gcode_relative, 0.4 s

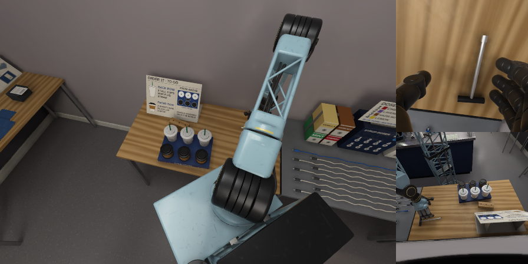R 433 -522 133, 4 -3 -100, 84 -54 5, 100, tips 0 -63 176, 30 61 178, 0 60 179, -30 61 178. Base. Camera 1 169 1176, 47 -26 -84, -49 -87 0

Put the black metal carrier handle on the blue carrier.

G91 G1 X-25.0 Y-88.9 Z-31.3 A0.6 B0.9 C-3.2 S100.3
